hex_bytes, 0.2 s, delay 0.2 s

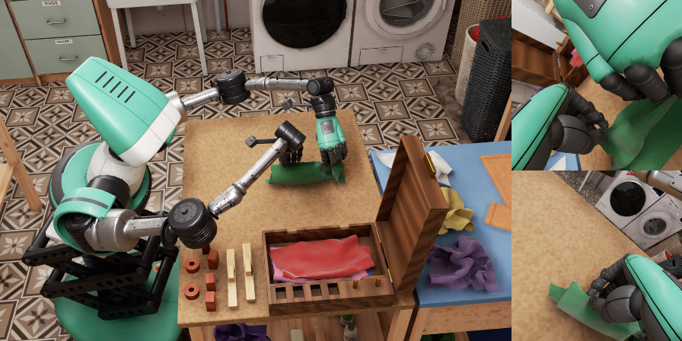R 40 1089 1144, 3 100 0, -3 0 100, 0, tips 14 46 123, 22 56 125, 3 47 124, -12 47 122, -28 49 110. L 169 1089 1147, 17 98 0, -4 1 100, 0, tips 16 -40 125, 23 -52 126, 3 -48 125, -12 -47 122, -28 -49 110. Base. Camera 1171, -3 70 72, 100 4 0

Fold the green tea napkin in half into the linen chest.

808761886800800800FFF80080080080080080080080080080080080080080080081F76588080884D7FDFFF800800800800800800800800800800800800800800800800800800
